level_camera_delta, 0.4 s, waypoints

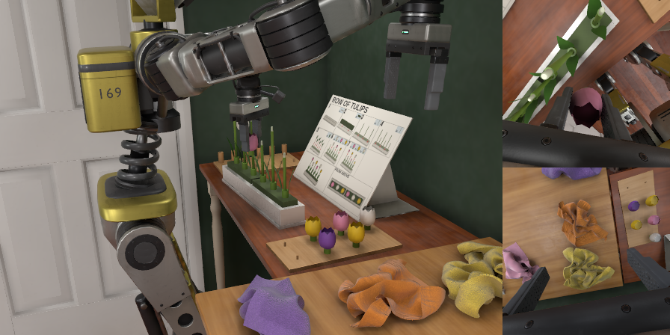R 265 153 837, -8 100 -3, -29 0 96, 110. L -14 345 1271, 0 100 0, -61 0 -79, 38. Base. Camera 546, -1 31 95, 100 4 0

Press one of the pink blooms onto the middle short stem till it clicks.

R500500500 L517473560500498500490 B500500500
